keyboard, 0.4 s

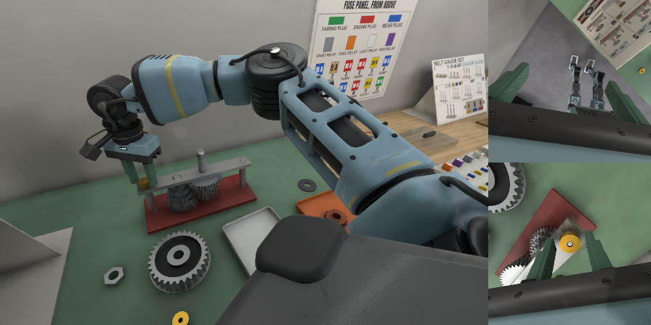R -248 362 430, 0 100 1, -97 0 23, 42. L -415 96 -106, 0 100 0, 59 0 81, 110. Base. Head -54 36. Camera 494, 0 58 81, 100 0 0

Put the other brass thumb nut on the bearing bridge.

R> d4 r17 s10 q8 z3
